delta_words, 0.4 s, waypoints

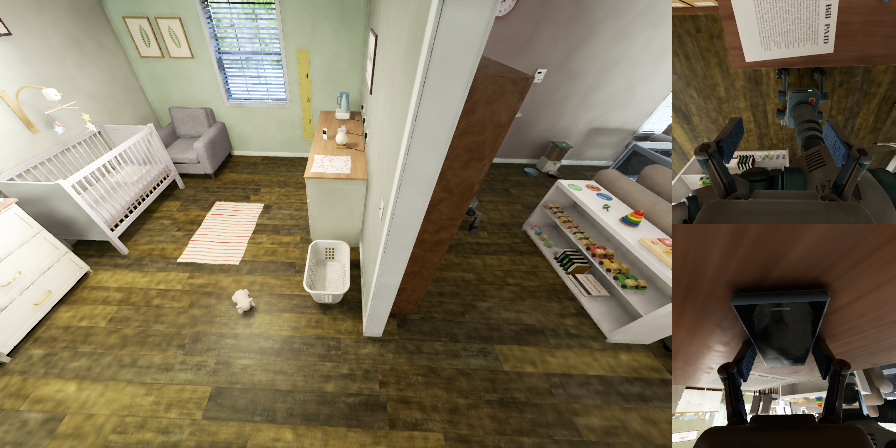R 829 1219 2349, 32 89 -33, 72 0 69, 72. L 1071 945 2045, 0 100 0, 11 0 99, 96. Base. Camera 1233, 1 69 72, 100 -1 0

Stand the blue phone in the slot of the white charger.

R down 3 near 1 tipaway 0 close 10 L left 1 B500500500
